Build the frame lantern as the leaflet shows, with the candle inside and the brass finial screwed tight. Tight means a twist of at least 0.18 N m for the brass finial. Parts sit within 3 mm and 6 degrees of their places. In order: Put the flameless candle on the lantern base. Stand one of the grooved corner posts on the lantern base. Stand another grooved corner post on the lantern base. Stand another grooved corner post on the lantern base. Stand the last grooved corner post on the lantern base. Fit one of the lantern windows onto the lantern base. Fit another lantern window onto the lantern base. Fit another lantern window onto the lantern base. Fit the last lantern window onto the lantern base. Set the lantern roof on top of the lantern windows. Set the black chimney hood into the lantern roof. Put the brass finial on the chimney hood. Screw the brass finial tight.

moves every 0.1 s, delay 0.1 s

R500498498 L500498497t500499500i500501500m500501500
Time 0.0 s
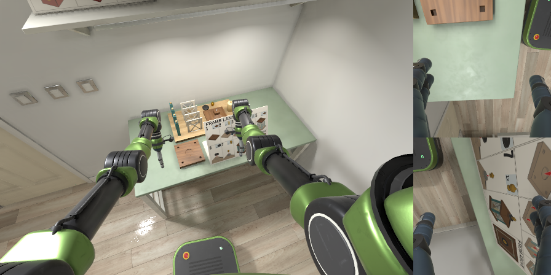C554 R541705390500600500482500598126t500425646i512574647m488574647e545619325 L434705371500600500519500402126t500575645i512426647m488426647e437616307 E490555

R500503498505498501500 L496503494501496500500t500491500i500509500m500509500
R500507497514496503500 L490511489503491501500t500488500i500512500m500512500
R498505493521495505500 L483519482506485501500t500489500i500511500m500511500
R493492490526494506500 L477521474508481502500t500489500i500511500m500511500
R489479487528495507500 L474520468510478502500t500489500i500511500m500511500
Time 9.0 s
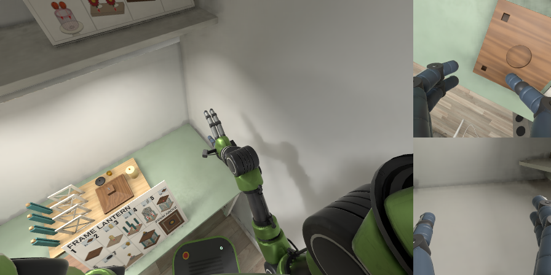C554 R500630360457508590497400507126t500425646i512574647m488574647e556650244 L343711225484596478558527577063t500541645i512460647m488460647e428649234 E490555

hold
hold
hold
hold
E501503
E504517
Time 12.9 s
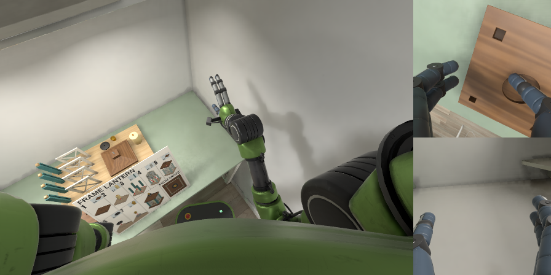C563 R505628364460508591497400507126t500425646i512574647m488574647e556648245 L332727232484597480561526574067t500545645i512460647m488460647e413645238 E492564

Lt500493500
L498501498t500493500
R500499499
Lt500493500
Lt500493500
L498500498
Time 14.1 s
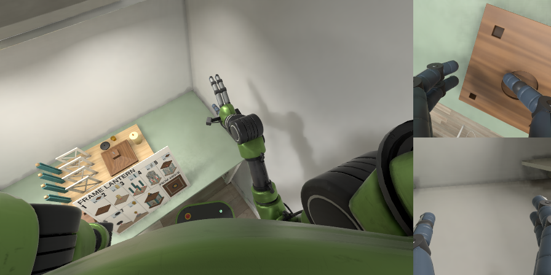C563 R505628364460508591497400507126t500425646i512574647m488574647e557648245 L332724231483596479561527574059t500537645i512460647m488460647e414645238 E492564

L521463544502494496500t500504500
L527463558503493495500t500504500
L531465567504492495500t500503500
L534466571504492495500
L536468572504492496500
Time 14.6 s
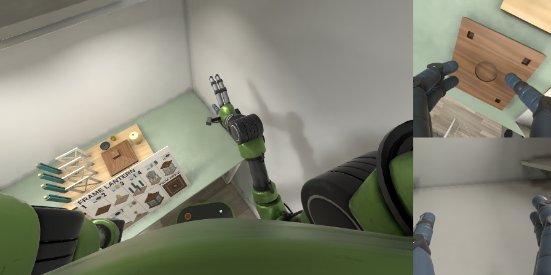C563 R505628364460507592497400507126t500425646i512574647m488574647e557648245 L338710248488597480556523579063t500540645i512460647m488460647e421647242 E492564

L538470572504492496500
L541473572504493497500
L543476572504493497500
L545481573505493498500
L545486574505492498500
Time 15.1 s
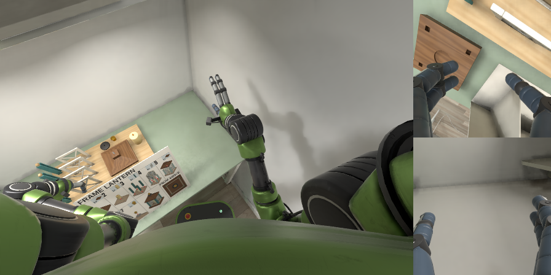C563 R505628364460508592497400507126t500425646i512574647m488574647e557648245 L353699277495598483549517586063t500541645i512460647m488460647e429648245 E492564

L544492575505491499500
L543496576505490499500
L541500577506490499500
L540502578506490499500
L539504578507490499500
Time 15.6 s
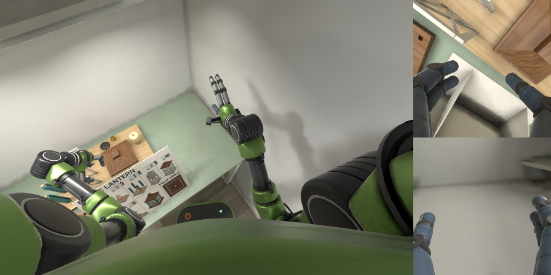C563 R505628364460508592497400507126t500425646i512574647m488574647e557648245 L369696307498599488538512592063t500541645i512460647m488460647e433649247 E492564

L538505578507490499500
L538506578507490499500
L538506578506490500500
L537508575506491500500
L534509570505492500500
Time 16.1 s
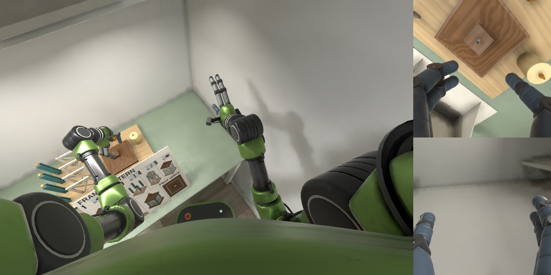C563 R505628364460508592497400507126t500425646i512574647m488574647e557648245 L383698338500600495526505597064t500541645i512460647m488460647e431648255 E492564

L527510557504493500500
L520510542503495500500
L512507524
hold
hold
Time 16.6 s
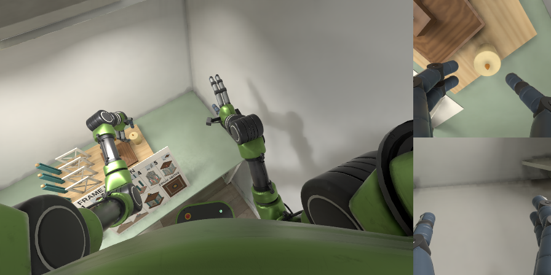C563 R505628363460508592497400507126t500425646i512574647m488574647e557648245 L393702359500600499517501599064t500541645i512460647m488460647e429645265 E492564

hold
L500499500
hold
hold
hold
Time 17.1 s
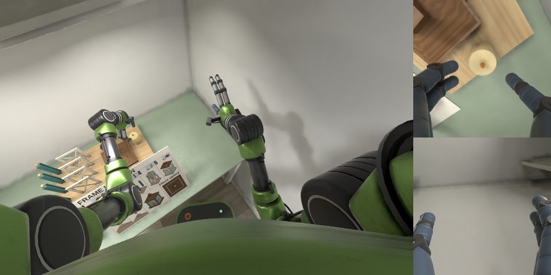C563 R505628363460508591497400507126t500425646i512574647m488574647e557648245 L394702360500600500517500599064t500541645i512460647m488460647e429645266 E492564

L500509499
L500519499
L499530499
L499534500
L499534500
L500530499
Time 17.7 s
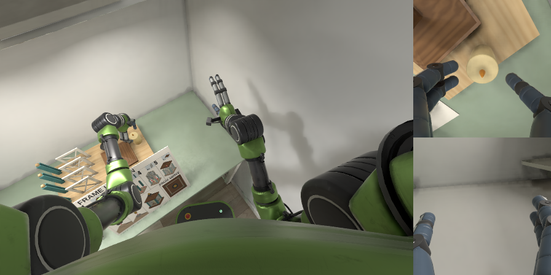C563 R505628363460508591497400507126t500425646i512574647m488574647e557648245 L393710361500600499517501599064t500541645i512460647m488460647e429645267 E492564

L500520499
L501510499501499500500
hold
hold
hold
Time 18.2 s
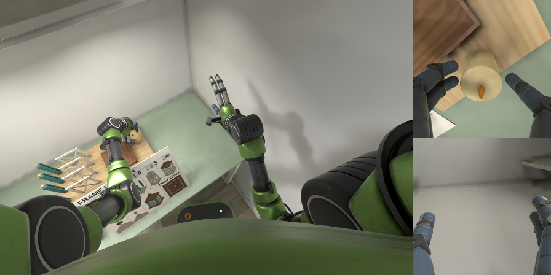C563 R505628363460508591497400507126t500425646i512574647m488574647e557648245 L393718361500600500516500599064t500541645i512460647m488460647e428644268 E492564

hold
Lt500495500i500505500m500505500
hold
Lt500495500i500505500m500505500
Lt500495500i500505500m500505500
Lt500495500i500505500m500505500
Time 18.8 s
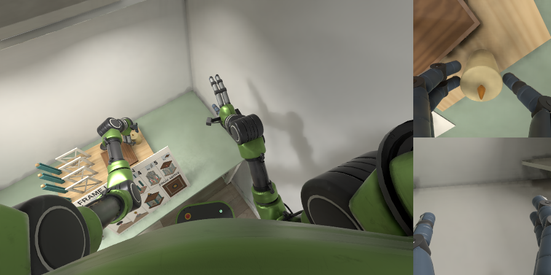C563 R505628363460508591497400507126t500425646i512574647m488574647e557648245 L393718361500600500516500599055t500536645i512465647m488465647e428644267 E492564

Lt500495500i500505500m500505500
Lt500495500i500505500m500505500
Lt500498500i500505500m500505500
Lt500497499i500502499m500502499
Lt500491498i500506499m500506499
Lt500485496i500510498m500510498
L500499499t500484495i500512497m500512497
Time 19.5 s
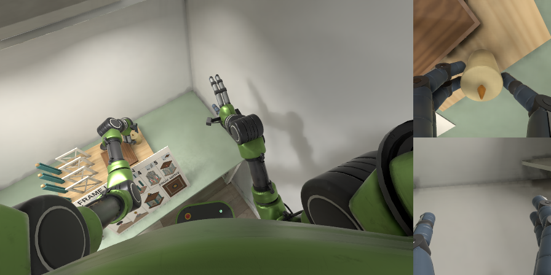C563 R505628363460508591497400507126t500425646i512574647m488574647e557648245 L393718361500600500516500599044t500531645i512470647m488470647e428644267 E492564

L500493498i500513497m500513497
L499482496t500485496
L496468488
L490456473500499501500
L484449458500498501500
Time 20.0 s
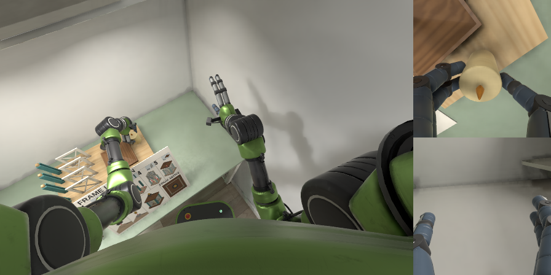C563 R505628363460508591497400507126t500425646i512574647m488574647e557648245 L393714360500600500516500599042t500529645i512470647m488470647e429645266 E492564

L478448444
L474451436500497500500
L472455431500497500500
L470461429500496500500
L468467427499496500500
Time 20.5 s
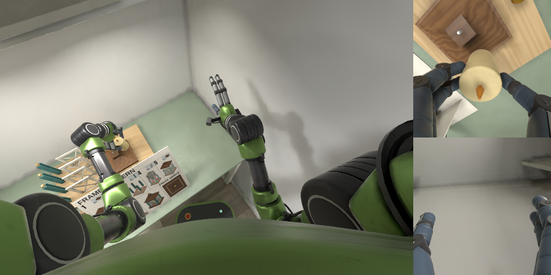C563 R505628363460507591497400507126t500425646i512574647m488574647e557648245 L385695340499600501513499599042t500529645i512470647m488470647e433648252 E492564

L466473425499496499500
L465479423498496499500
L464483422498496499500
L464485422498496499500
L462487422498496499500
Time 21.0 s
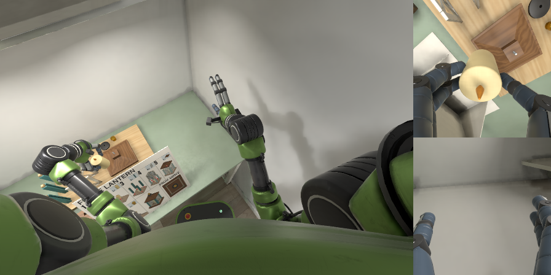C563 R505628364460508591497400507126t500425646i512574647m488574647e557648245 L372684311500600501508499600042t500529645i512470647m488470647e438649243 E492564

L462489422499496499500
L463496422499496499500
L464505421499495499500
L467517423499495500500
L471530425499494500500
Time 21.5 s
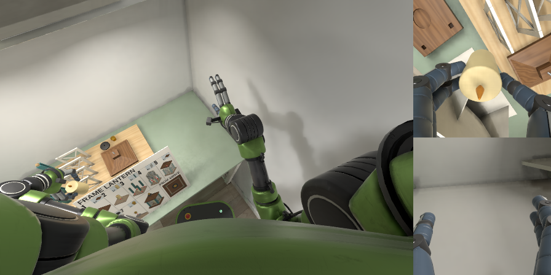C563 R505628364460508591497400507126t500425646i512574647m488574647e557648245 L358681281502600500502500600042t500529645i512470647m488470647e437649242 E492564

L476542429499494501500
L480551433499493501500
L483555438500494501500
L485555443500494501500
L487549451500495502500
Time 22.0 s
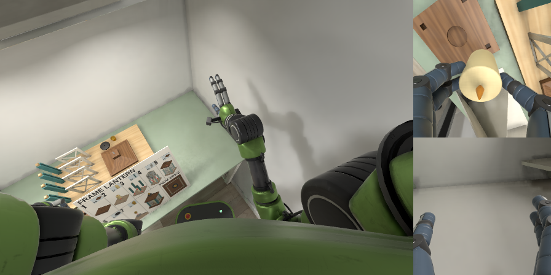C563 R505628364460508591497400507126t500425646i512574647m488574647e557648245 L348697254502600500494500600042t500529645i512470647m488470647e434649240 E492564

L490539462499496502500
L494526474499497501500
hold
L499505493
hold
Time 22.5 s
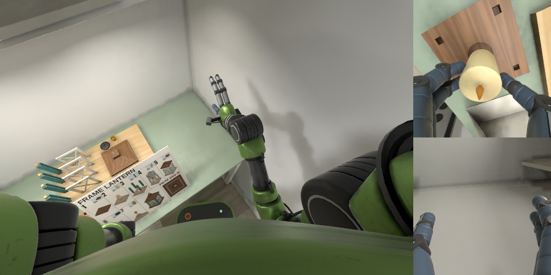C563 R505628364460508591497400507126t500425646i512574647m488574647e557648246 L344712239501600500488500599042t500529645i512470647m488470647e430649238 E492564

hold
hold
L499505500499500500500
L497510501498500500500
L497514501t500486497
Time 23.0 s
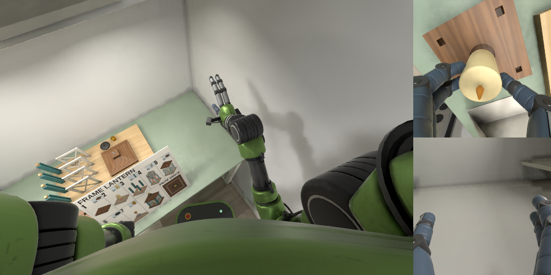C563 R505628364460508591497400507126t500425646i512574647m488574647e557648245 L344713239501600499488501599042t500529645i512470647m488470647e430649238 E492564

L498513501
L500512500499500500500
L500510500
L501507500
L501504499500500500500
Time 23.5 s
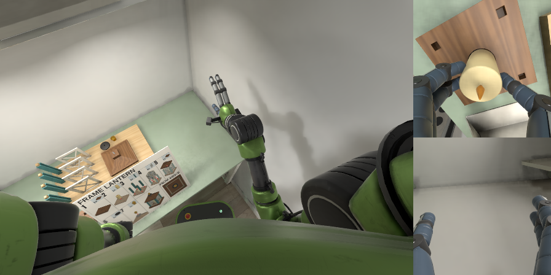C563 R505628364460508591497400507126t500425646i512574647m488574647e557648245 L343718239501600498488502599042t500529645i512471647m488471647e428648238 E492564

L501501499
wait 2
Lt500493499i500507499m500507499
L500499500t500501500i500501500m500501500
Lt500501500i500498500m500498500
L501497500t500502500i500497500m500497500
L501489500t500503500i500496500m500496500
L501478500t500508500i500493500m500493500
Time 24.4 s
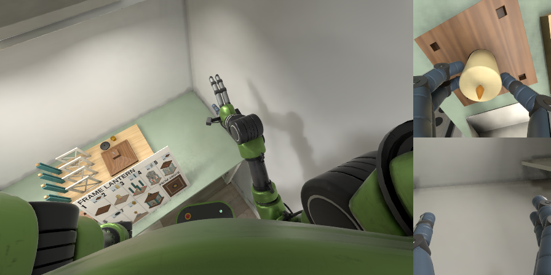C563 R505628364460508591497400507126t500425646i512574647m488574647e557648245 L343718239501600498488502599047t500532645i512468647m488468647e428648238 E492564

L500465501
L498456504500499501500
L491453517501497505500
L483454531501494509500
L475455545501491513500
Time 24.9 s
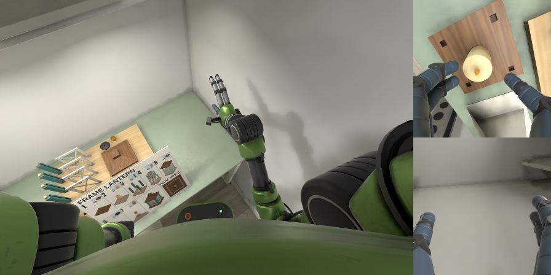C563 R505628364460507592497400507126t500425646i512574647m488574647e557648246 L341704242498600498486502599060t500539645i512462647m488462647e429648239 E492564

L470456553501490515500
L467459559500489517500
L464464563499488518500
L462472566497487519500
L460480568496487519500
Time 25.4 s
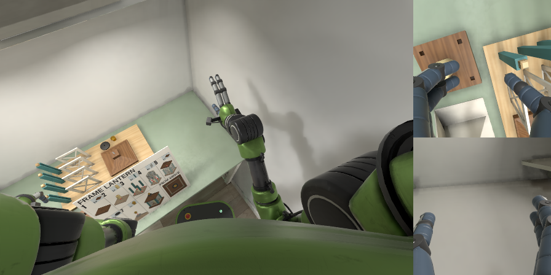C563 R505628364460508592497400507126t500425646i512574647m488574647e557648245 L328688263478597495472499596060t500539645i512462647m488462647e430649241 E492564

L459487570494487519500
L457492571493487518500
L457496571492487518500
L457498571492487517500
L459501568491487517500
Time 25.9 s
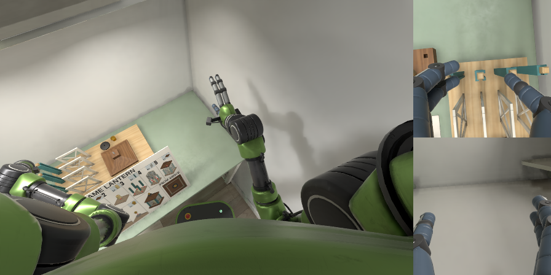C563 R505628364460508592497400507126t500425646i512574647m488574647e557648245 L310684290459589480455500589060t500539645i512462647m488462647e421646249 E492564

L462503563491488515500
L470506550492491513500
L479508536494494510500
L488507520497496506500
hold
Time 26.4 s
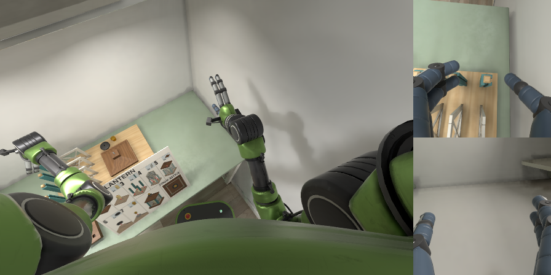C563 R505628363460508591497400507126t500425646i512574647m488574647e557648245 L296686310449578464443501582060t500539645i512462647m488462647e407639265 E492564

hold
hold
hold
hold
Lt500496501i500504500m500504500
Lt500488501i500512500m500512500
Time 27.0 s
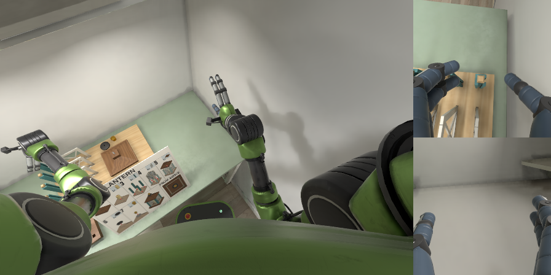C563 R505628364460508591497400507126t500425646i512574647m488574647e557648245 L295687312448577463442500581060t500539645i512462647m488462647e405637268 E492564

Lt500488500i500512500m500512500
Lt500496500i500504500m500504500
Lt500494499i500505499m500505499
Lt500496500i500504500m500504500
Lt500495499i500504499m500504499
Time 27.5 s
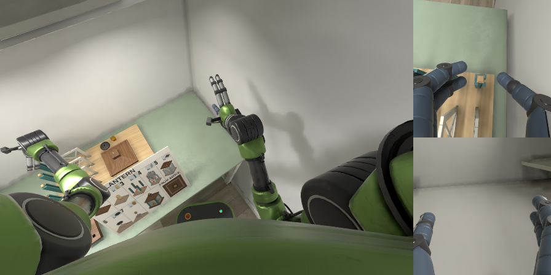C563 R505628363460508591497400507126t500425646i512574647m488574647e557648245 L295687312448577463442500581039t500528646i512472647m488472647e405637268 E492564

Lt500490497i500508498m500508498
L501500499t500498500i500502500m500502500
L501507499t500495499i500504500m500504500
L501515499t500505502i500498501m500498501
L501524499
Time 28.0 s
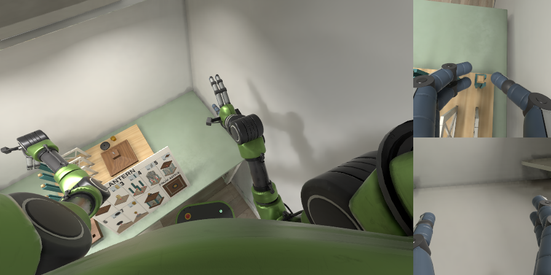C563 R505628363460508591497400507126t500425646i512574647m488574647e557648245 L295688312448577463442500581025t500520644i512478646m488478646e405637268 E492564

L501529499
L501529499
L501525499
L502516499
L502508499
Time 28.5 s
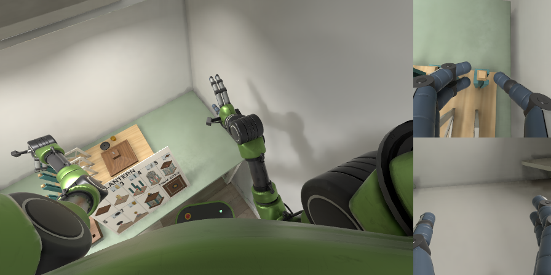C563 R505628363460508591497400507126t500425646i512574647m488574647e557648245 L295698312448577462442500581030t500525646i512477646m488477646e403636269 E492564

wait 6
L501498499
hold
hold
hold
Lt500494500i500504500m500505500
hold
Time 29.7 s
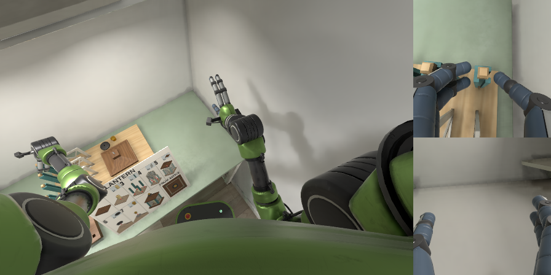C563 R505628363460508591497400507126t500425646i512574647m488574647e557648245 L295701312448577463442500581030t500525646i512477646m488477646e403636269 E492564

Lt500494500i500505500
Lt500494500i500505500m500505500
Lt500494499i500505500
Lt500499499i500505500m500505500
Lt500496498i500502499m500502499
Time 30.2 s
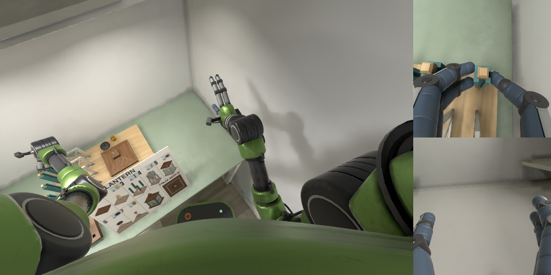C563 R505628363460508591497400507126t500425646i512574647m488574647e557648245 L295701312448577463442500581017t500517646i512483647m488483647e403636269 E492564

Lt500491497i500505498m500506498
Lt500486494i500508496m500509496
hold
L501492499t500487495i500509497m500510496
L501481499t500488496
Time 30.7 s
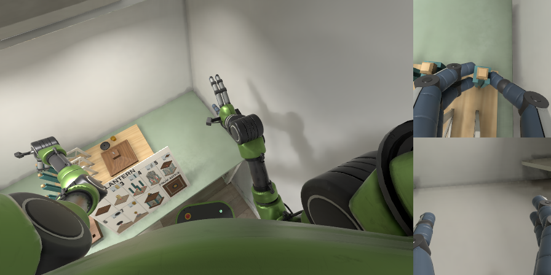C563 R505628363460508591497400507126t500425646i512574647m488574647e557648245 L295701312448577463442500581014t500515645i512484646m488483646e403636269 E492564

L499470494i500510497m500511496
L495462485500500501500
L495463468499500502500
L499469448499500503500
L511482431
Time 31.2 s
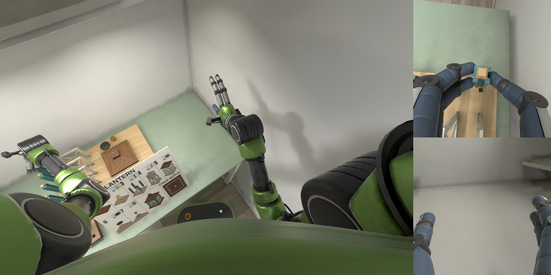C563 R505628363460508591497400507126t500425646i512574647m488574647e557648245 L294689306447576463442500581014t500515645i512484646m488483646e405638266 E492564

L524492422
L535499419
L542502419500499500500
L545504420
L546505421
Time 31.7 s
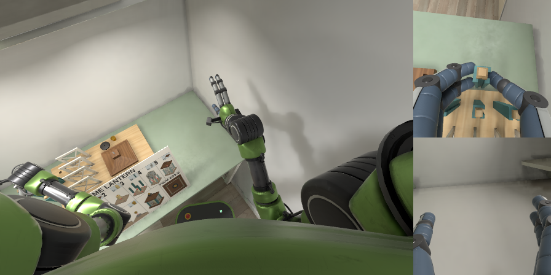C563 R505628364460507591497400507126t500425646i512574647m488574647e557648245 L304687277446575463442499581014t500515645i512484646m488483646e422647250 E492564

L547506421
L547506421500499500500
L548506421500498499500
L548506421
L547506424
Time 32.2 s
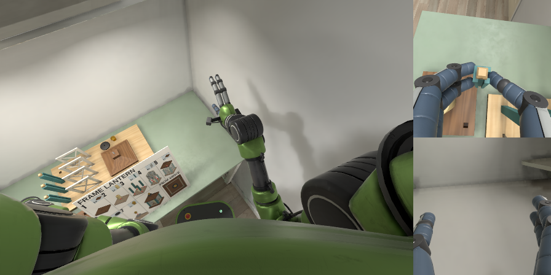C563 R505628364460507591497400507126t500425646i512574647m488574647e557648245 L323690246447576463441499581014t500515645i512484646m488483646e446649240 E492564

L546507428499499499500
L541507438
L533507451499499499500
L522505467
hold
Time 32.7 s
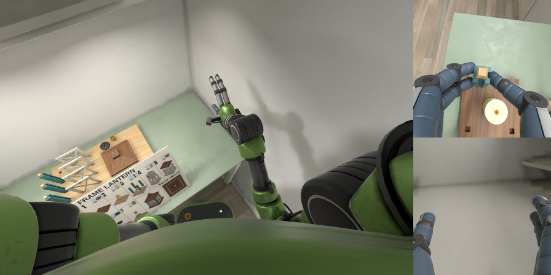C563 R505628364460507591497400507126t500425646i512574647m488574647e556648245 L339692221448577462440499580014t500515645i512484646m488483646e462647244 E492564

L505501492500499500500
hold
L501500498
hold
hold
L499506500499498499500
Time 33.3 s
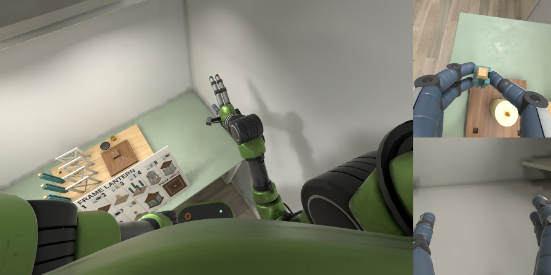C563 R505628364460508591497400507126t500425646i512574647m488574647e556648245 L341693218448577461440500580014t500515645i512484646m488483646e464647246 E492564

L498511500498497498500
L498515500498497498500
L499515500
L500514500
L500513500500499500500
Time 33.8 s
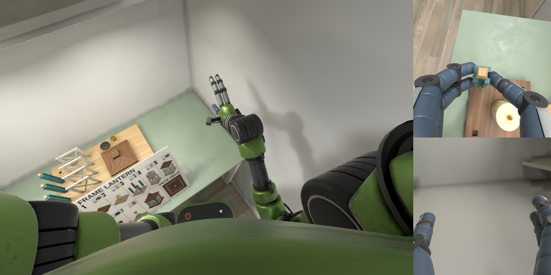C563 R505628364460508591497400507126t500425646i512574647m488574647e556648245 L340697218451577459438502578014t500515645i512484646m488483646e463647245 E492564

L500509499
hold
hold
hold
L501500500t500492497i500508497m500508497
Lt500497499i500503499m500503499
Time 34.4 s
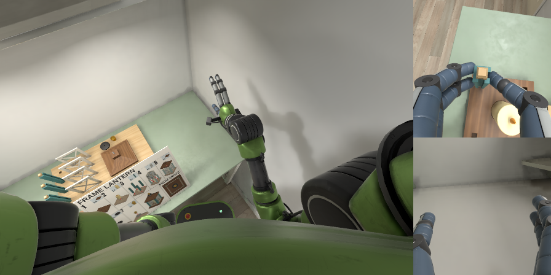C563 R505628364460507591497400507126t500425646i512574647m488574647e556648245 L340700218451577458437502577014t500515645i512483646m488483646e462647245 E492564

L500499500t500501500i500499500m500499500
L500497499t500502500i500498500m500498500
L500488499t500503500i500497500m500497500
L500477500t500504500i500496500m500496500
L498466507t500507500i500495500m500495500
L495461517499501501500m500497500
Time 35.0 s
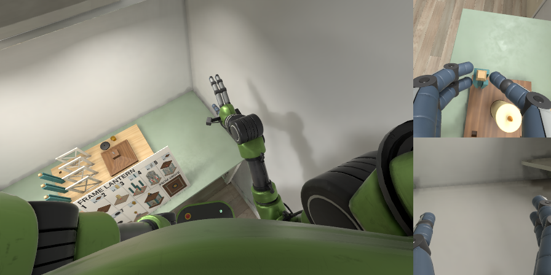C563 R505628364460508591497400507126t500425646i512574647m488574647e557648245 L340696219451577458437502578023t500520645i512479647m488479647e463647245 E492564

L487466537i500498500
L479475555498502502500
L472484570
L468491577499502502500
L465493580499502503500
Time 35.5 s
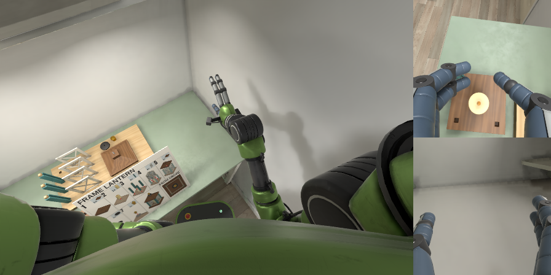C563 R504628364460507591497400507126t500425646i512574647m488574647e556648245 L333685236450575457438503578031t500524645i512477647m488477647e459648240 E492564

L465495581499502503500
L465495581499502503500
L466496581500502503500
L466496581500502503500
L466498580500503503500
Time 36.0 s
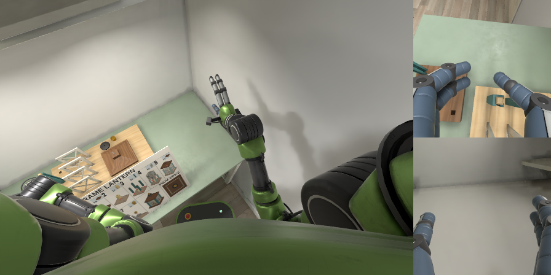C563 R505628364460508591497400507126t500425646i512574647m488574647e557648245 L319684267446572457439503580031t500524645i512477647m488477647e440649241 E492564

L467502577500503503500
L470506571500502503500
L476508557501502503500
L483508541
L491506524
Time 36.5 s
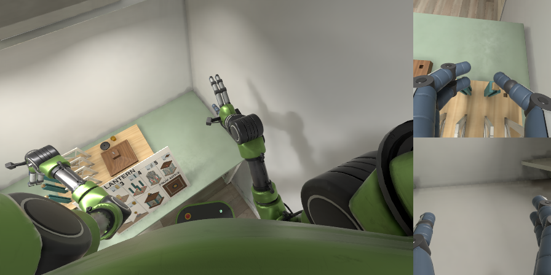C563 R505628364460508591497400507126t500425646i512574647m488574647e557648245 L306686295442570457441501581031t500524645i512477647m488477647e421646255 E492564

hold
hold
hold
hold
hold
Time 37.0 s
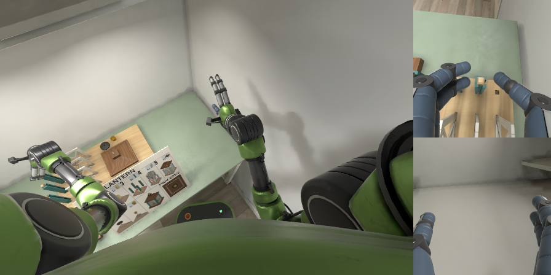C563 R505628364460508591497400507126t500425646i512574647m488574647e557648245 L304687300442570458442500581031t500524645i512477647m488477647e417644258 E492564

L501507499
L501516499
L501525498
L500530498
L500529499
L500525499
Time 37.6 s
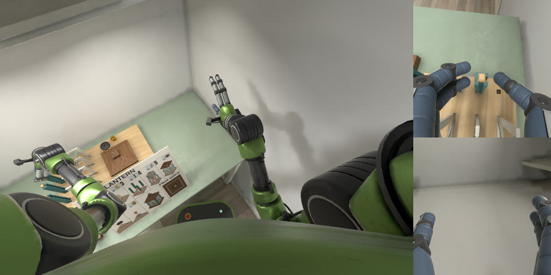C563 R505628364460508591497400507126t500425646i512574647m488574647e557648245 L304694300442570458442500581031t500524645i512477647m488477647e417644259 E492564

L501516499
L501508499500499500500
hold
hold
hold
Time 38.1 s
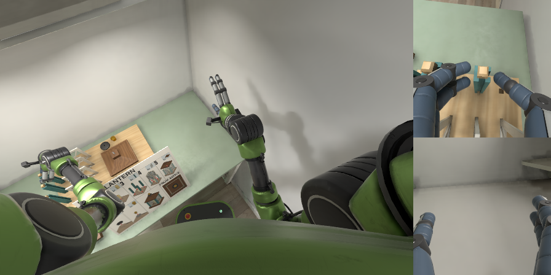C563 R505628364460508591497400507126t500425646i512574647m488574647e557648245 L304700300442570458441500581031t500524645i512477647m488477647e415643260 E492564

hold
Lt500496500i500504500m500504500
Li500505500m500505500
Lt500495500i500505500m500505500
Lt500495500i500505500m500505500
Lt500496500i500505500m500505500
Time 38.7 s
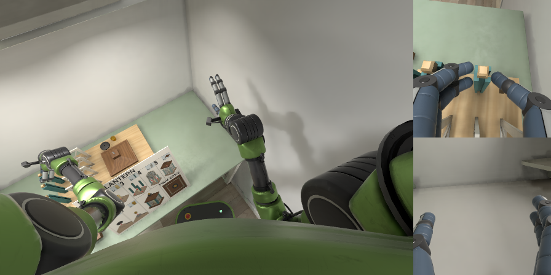C563 R505628364460508591497400507126t500425646i512574647m488574647e557648245 L304701300442570458441500581022t500520645i512481647m488481647e415643260 E492564

Lt500495500i500505500m500505500
Lt500499500i500501500m500501500
Lt500495498i500503498m500504498
Lt500490496i500507497m500507497
Lt500487494i500510496m500510496
